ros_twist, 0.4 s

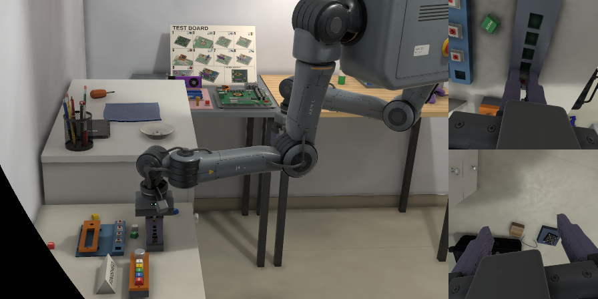R 462 -26 874, 0 0 -100, 0 -100 0, 94. L 193 598 833, 0 -1 -100, -40 -91 1, 13. Base. Camera -1063 1198 1641, 78 -50 -37, -52 -85 4

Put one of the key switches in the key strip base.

right_twist: {linear: {x: 0.000, y: 0.000, z: 0.000}, angular: {x: 0.00, y: 0.00, z: 0.00}}
right_gripper: {position: 0.094}
left_twist: {linear: {x: 0.000, y: 0.000, z: 0.003}, angular: {x: 0.00, y: 0.00, z: 0.00}}
left_gripper: {position: 0.025}
cmd_vel: {linear: {x: 0.000, y: 0.001}, angular: {z: 0.000}}
